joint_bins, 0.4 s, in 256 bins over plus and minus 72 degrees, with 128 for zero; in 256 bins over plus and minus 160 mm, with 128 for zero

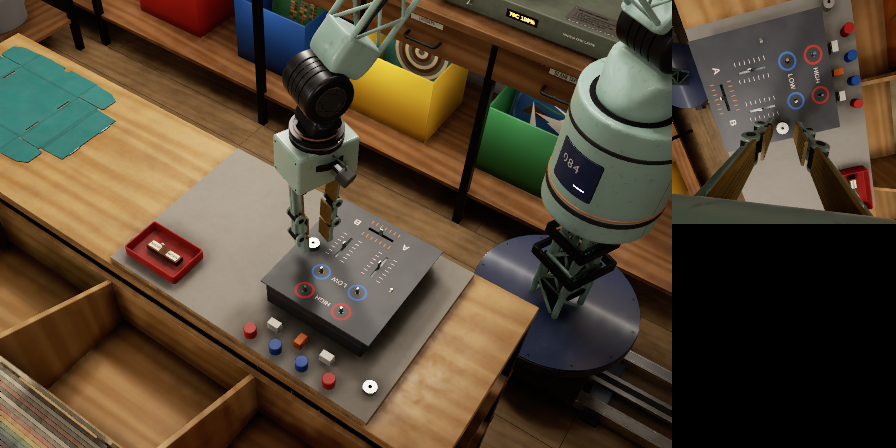R joints 1 41 101 0 38 85, 814 -15 117, 0 0 -100, 100 7 0, 40. Torso joints 166. Base. Camera 1253 761 1154, -35 -56 -75, -87 49 4

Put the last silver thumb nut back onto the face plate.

120 128 125 127 130 84 57 128 128 128 128
